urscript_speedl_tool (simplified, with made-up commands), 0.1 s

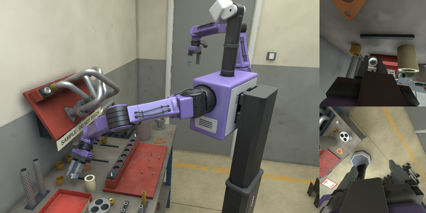R 250 257 1523, 0 100 0, 66 0 75, 94. L -392 665 811, -32 76 -57, 89 3 -45, 26. Base. Camera 1523, 1 36 93, 100 -2 0

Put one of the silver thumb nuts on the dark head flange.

right: speedl(in_tool([0.000, 0.000, 0.000, 0.00, 0.00, 0.00]), a=5)
right: rq_move(0)
left: speedl(in_tool([0.056, 0.087, -0.153, 0.16, 0.70, -0.10]), a=5)
left: rq_move(255)
set_base([0.000, 0.000, 0.00])
